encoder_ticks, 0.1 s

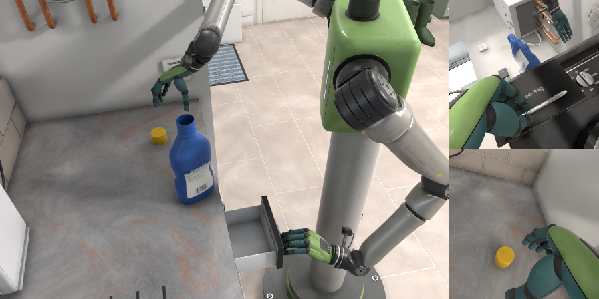R joints 111 21 -118 107 59 -59 115, 560 5 1038, 5 25 -97, 99 -16 1, 80, tips 15 -1 124, 21 94 126, 4 94 125, -12 95 121, -28 93 108. L joints -46 -7 18 84 163 -74 -160, 201 262 752, 95 -4 -32, -32 1 -95, 0, tips 15 -39 124, 20 -57 126, 3 -51 126, -12 -48 121, -29 -52 109. Camera 218 959 1761, 14 -72 -68, -99 -14 -5
3311,2288,709,3271,2723,1377,3351,80,15,-1,124,21,94,126,4,94,125,-12,95,121,-28,93,108,1528,1973,2257,3004,3906,1206,225,0,15,-39,124,20,-57,126,3,-51,126,-12,-48,121,-29,-52,109

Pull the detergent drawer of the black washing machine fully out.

3311,2289,709,3271,2722,1376,3351,80,15,-1,124,21,94,126,4,94,125,-12,95,121,-28,95,107,1524,1971,2257,3008,3905,1203,227,1,15,-39,124,20,-58,125,1,-51,125,-12,-50,121,-29,-53,109
